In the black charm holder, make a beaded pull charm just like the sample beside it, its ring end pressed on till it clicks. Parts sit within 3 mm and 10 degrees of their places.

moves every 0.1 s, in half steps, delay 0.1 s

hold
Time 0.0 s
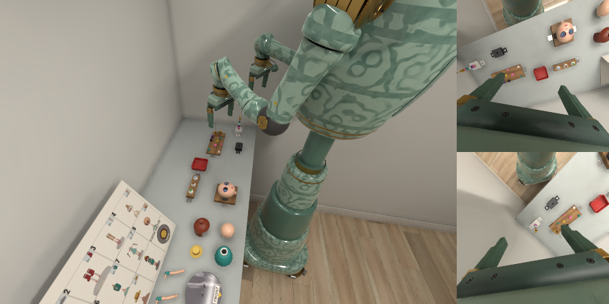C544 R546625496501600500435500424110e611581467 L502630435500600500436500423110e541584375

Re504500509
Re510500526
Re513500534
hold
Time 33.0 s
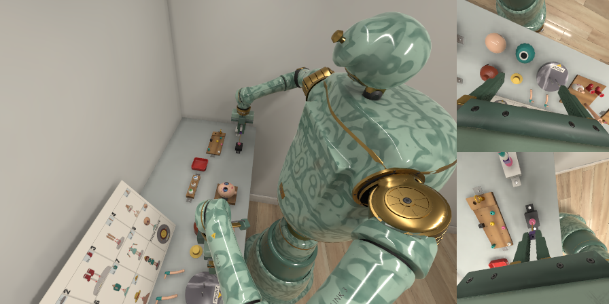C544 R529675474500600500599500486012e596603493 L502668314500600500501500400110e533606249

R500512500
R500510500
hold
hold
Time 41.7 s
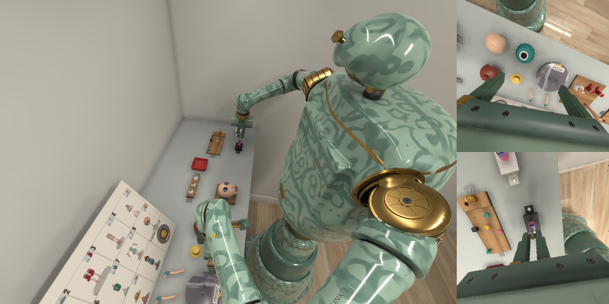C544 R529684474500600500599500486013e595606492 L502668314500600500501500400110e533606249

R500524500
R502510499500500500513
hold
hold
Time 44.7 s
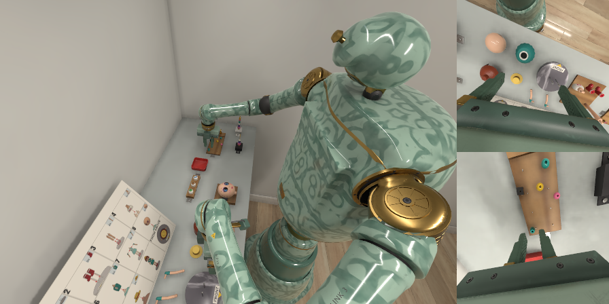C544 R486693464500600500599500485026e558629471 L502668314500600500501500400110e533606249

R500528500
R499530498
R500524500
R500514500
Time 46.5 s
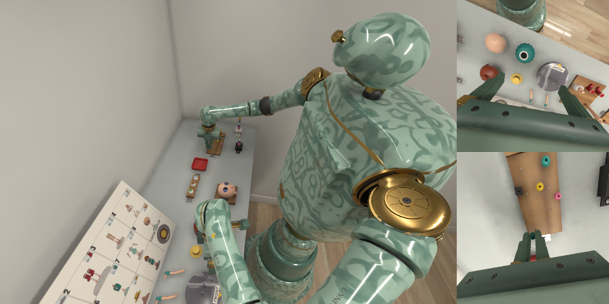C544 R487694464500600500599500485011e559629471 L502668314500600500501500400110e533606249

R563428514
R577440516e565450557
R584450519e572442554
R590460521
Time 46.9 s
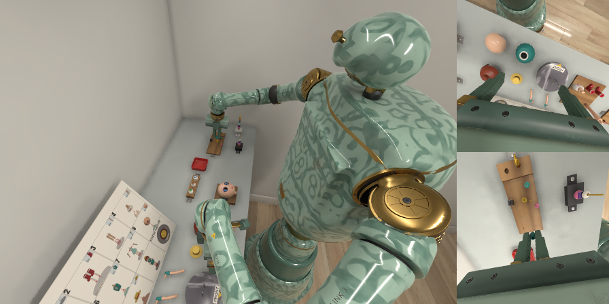C544 R499678467499600501599501485011e570620484 L502668314500600500501500400110e533606249

R592468522
R584480519e563406540
R572490513e558446518
R560498511e561498498
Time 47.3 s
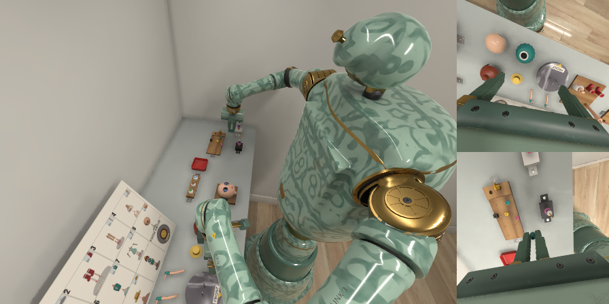C544 R518671471499600501599501486011e585601494 L502668314500600500501500400110e533606249

R549506511
R533510509
R515506505
R503504501
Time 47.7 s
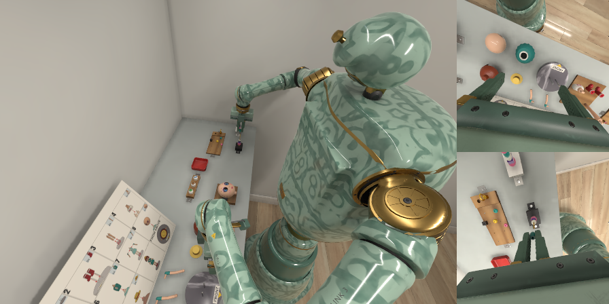C544 R528672473500600500599500486011e596603493 L502668314500600500501500400110e533606249

hold
hold
hold
R502502499
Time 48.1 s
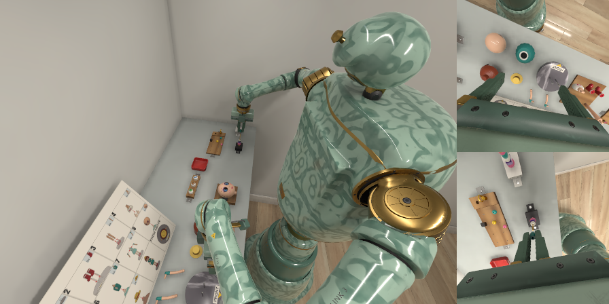C544 R528672474500600500599500486011e597603493 L502668314500600500501500400110e533606249

R502508499
R500510500
R500510500
R502510499
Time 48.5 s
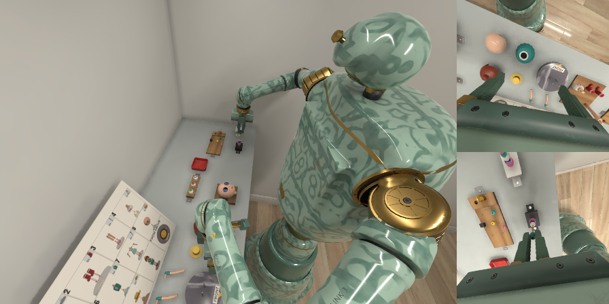C544 R528674474500600500599500486011e597604493 L502668314500600500501500400110e533606249

R502510499
R500510500
R500510500
R500508500
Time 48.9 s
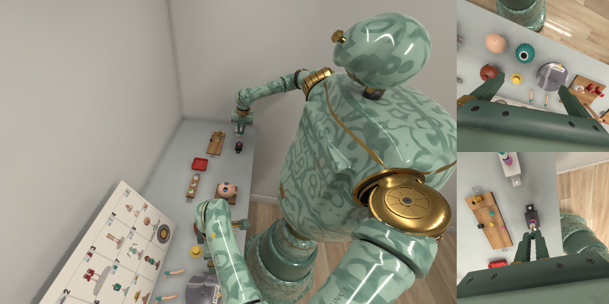C544 R528677474500600500599500486011e596605492 L502668314500600500501500400110e533606249

R500504500
hold
hold
R502516499
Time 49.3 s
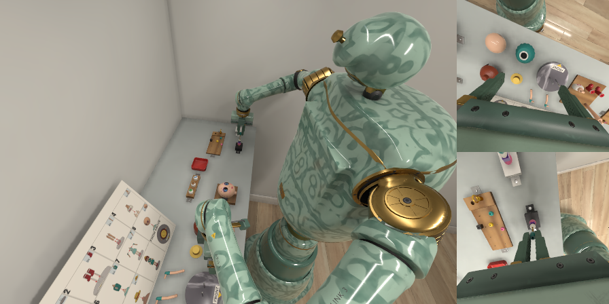C544 R528678474500600500599500486011e596605492 L502668314500600500501500400110e533606249

R502530499
R500532500
R501528502
R500518500
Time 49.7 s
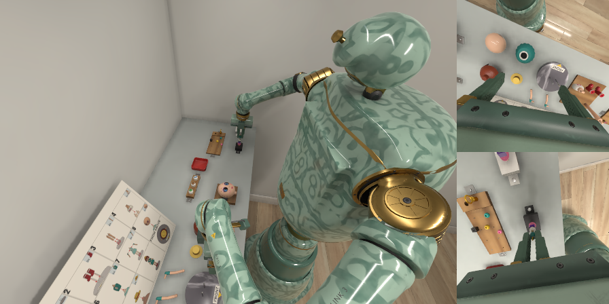C544 R529683474500600500599500486011e596608491 L502668314500600500501500400110e533606249

R500508500500500500514
hold
hold
hold
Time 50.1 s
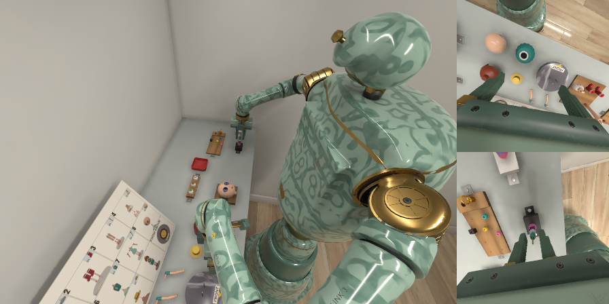C544 R529685474500600500599500486025e596610490 L502668314500600500501500400110e533606249

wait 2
R500488500
R500476500
R500464500
R496460500
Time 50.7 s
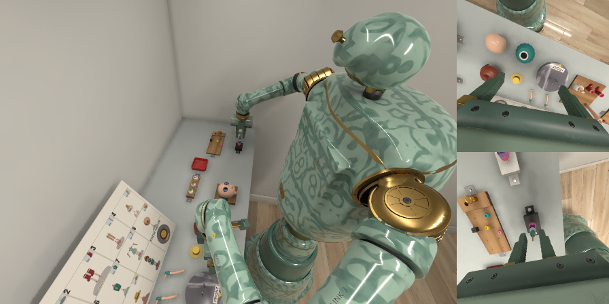C544 R528682474500600500599500486025e596608491 L502668314500600500501500400110e533606249

R465466503
R433480509e441504503
R417506513e437552481
R416534509e437580464
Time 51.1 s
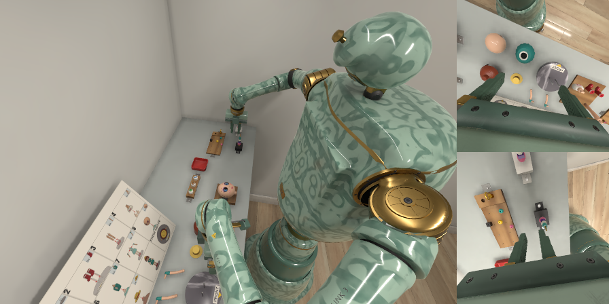C544 R519676475500600500599500486025e589604493 L502668314500600500501500400110e533606249

R427556505e442582456
R443568503
R466564500501500502500
R485548499
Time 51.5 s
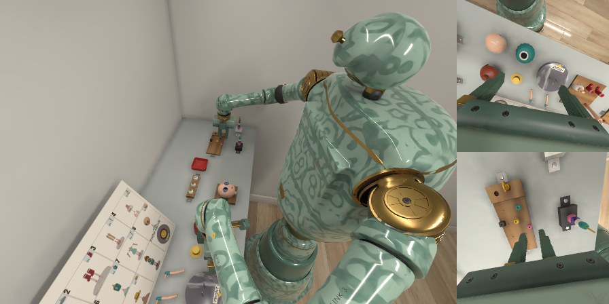C544 R505689476501600500599499486025e576621484 L502668314500600500501500400110e533606249

R497528499
R502512499
R503506501
hold
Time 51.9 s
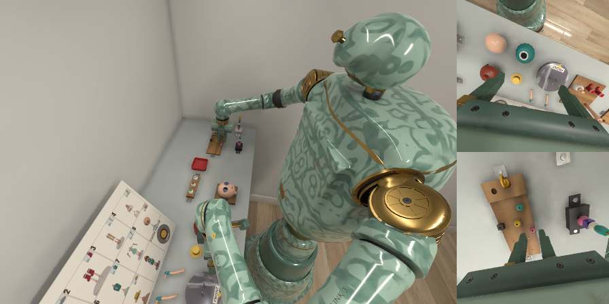C544 R504694476500600500599500486025e574625481 L502668314500600500501500400110e533606249

R500500500
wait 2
R500514500
R500528500
R502530499
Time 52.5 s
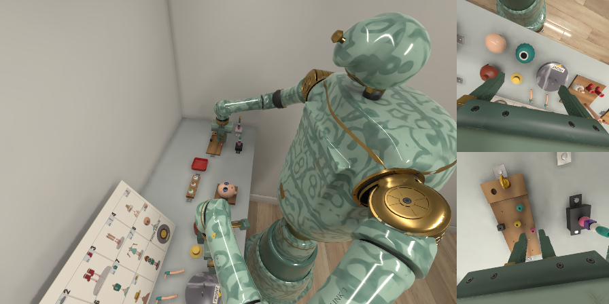C544 R504696477500600500599500486025e574626480 L502668314500600500501500400110e533606249

R502524499
R503516501
R500506500
R500502500
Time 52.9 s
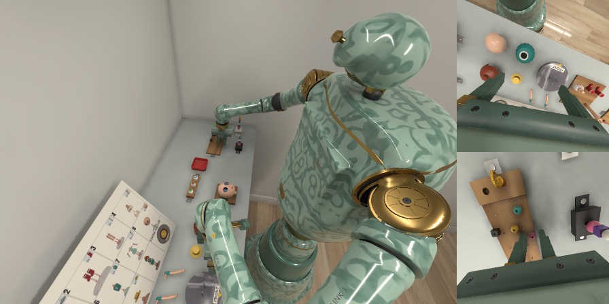C544 R504701477500600500599500486025e574628478 L502668314500600500501500400110e533606249

hold
hold
R500498500500500500475
hold
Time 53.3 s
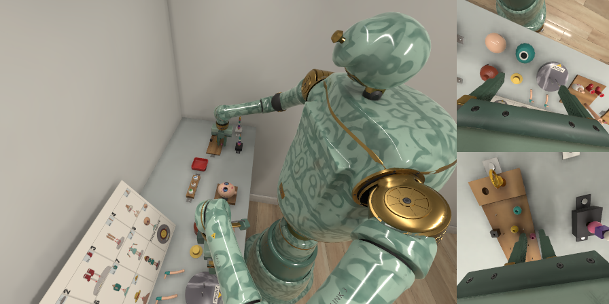C544 R504701477500600500599500486025e574629478 L502668314500600500501500400110e533606249

hold
hold
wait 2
R502486499
R502470499
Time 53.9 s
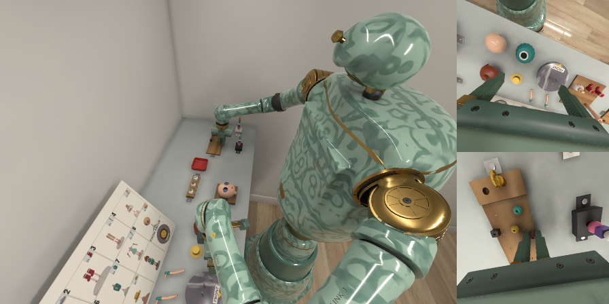C544 R504701477500600500599500486012e574629478 L502668314500600500501500400110e533606249

R506446500
R513424499e518464530
R526416496
R540420498
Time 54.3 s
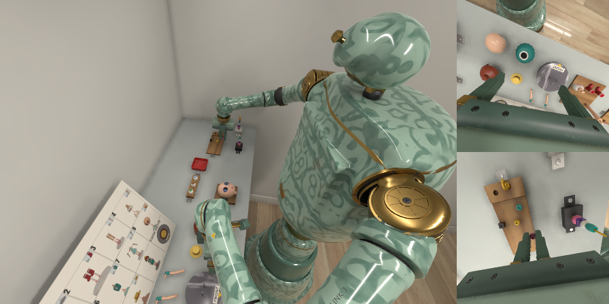C544 R505688476500600500599501486012e576623483 L502668314500600500501500400110e533606249

R554428496
R566438494
R574458491e555424530
R573478489e558458512
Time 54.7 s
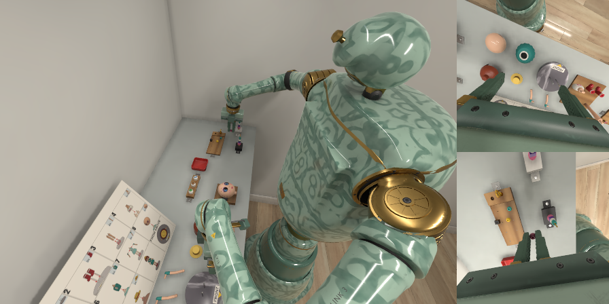C544 R517673475499600501599501486012e585606492 L502668314500600500501500400110e533606249

R559496492e551490500
R539506496
R519508499
R506506500
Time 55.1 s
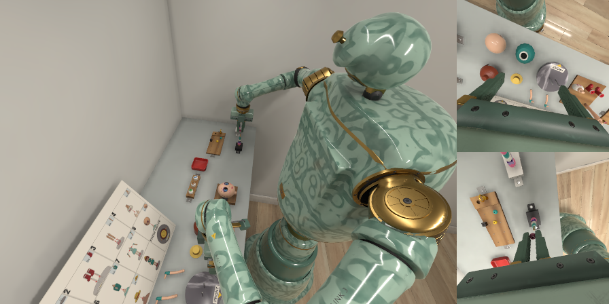C544 R528673474500600500599500486012e596602493 L502668314500600500501500400110e533606249

R502504499
hold
hold
hold
R500502500
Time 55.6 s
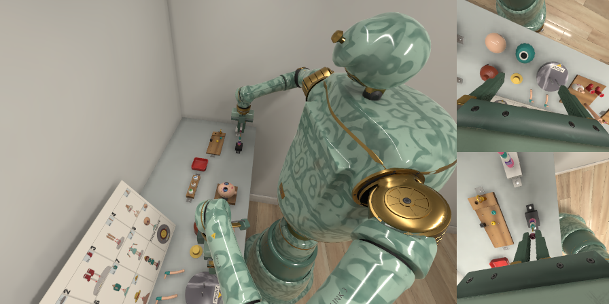C544 R528674474500600500599500486012e597603493 L502668314500600500501500400110e533606249

R500506500
R500510500
R502512499
R502510499
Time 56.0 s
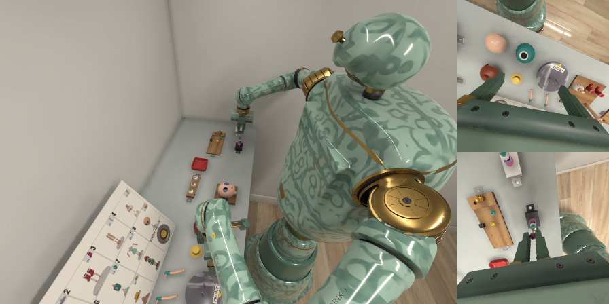C544 R528675474500600500599500486012e596603493 L502668314500600500501500400110e533606249

R500510500
R500510500
R500510500
R502508499
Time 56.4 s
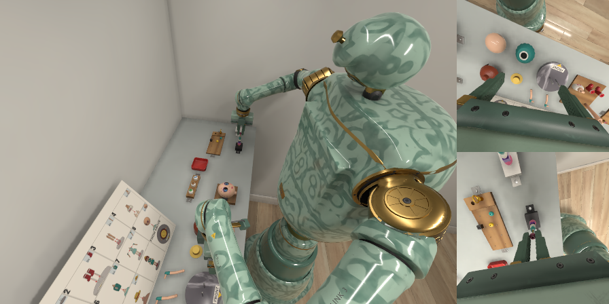C544 R528678474500600500599500486012e596604492 L502668314500600500501500400110e533606249

hold
hold
hold
R500512500
R500522500
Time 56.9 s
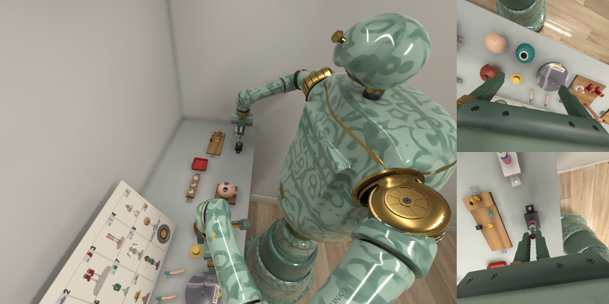C544 R529678474500600500599500486012e596605492 L502668314500600500501500400110e533606249

R500516500
R500506500500500500513
R500502500
hold
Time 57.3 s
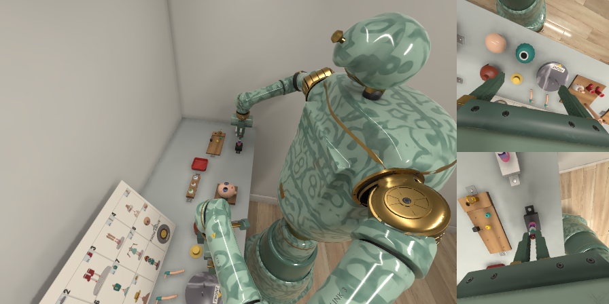C544 R529682474500600500599500486012e596607492 L502668314500600500501500400110e533606249

hold
hold
hold
R502482499500500500497
R497464503
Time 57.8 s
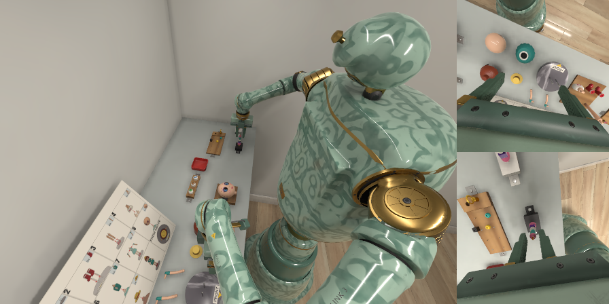C544 R529682474500600500599500486025e596607492 L502668314500600500501500400110e533606249

R477462524
R456472547
R440488562e453494505
R431504567e448522494
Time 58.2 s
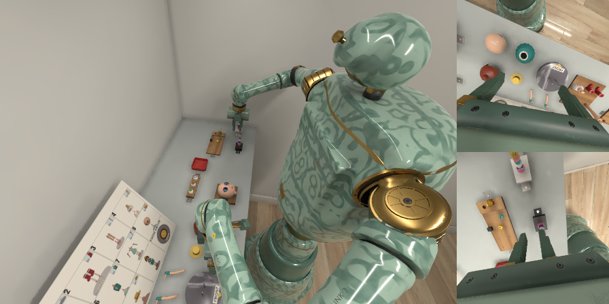C544 R522675481501600500599499486023e592602494 L502668314500600500501500400110e533606249

R430518570e449546483
R433528564e445558474
R441538557e442562467
R450546547
